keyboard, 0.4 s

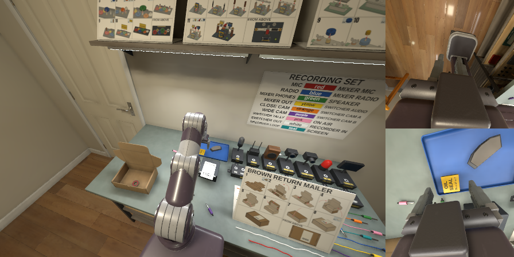R 66 713 659, 6 98 19, 96 0 -28, 89. L -406 659 -185, 1 100 0, 31 0 95, 30. Base. Head -72 40. Camera 796, 0 64 77, 100 0 0

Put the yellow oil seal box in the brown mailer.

R> d1 f7 s1 e1 x23
